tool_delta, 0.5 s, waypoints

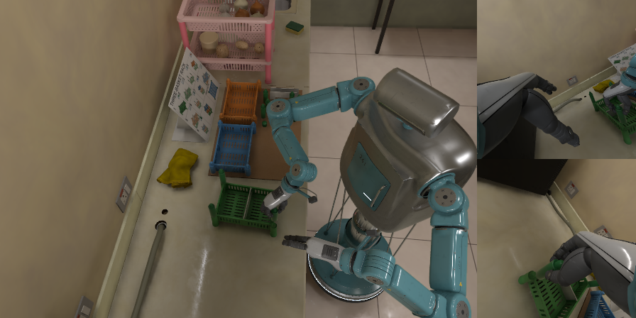R 55 1232 629, 0 100 0, -95 0 -32, 17, tips 15 29 124, 20 61 125, 4 61 125. L 127 1024 415, -34 84 41, 89 43 -14, 96, tips 16 13 123, 21 -104 125, 4 -107 125. Base. Camera 1418, -5 81 58, 100 6 0

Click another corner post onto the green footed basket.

R504500505500501500485t502518494i499485494m500496498 L501500500t500500500i501499499m500500500
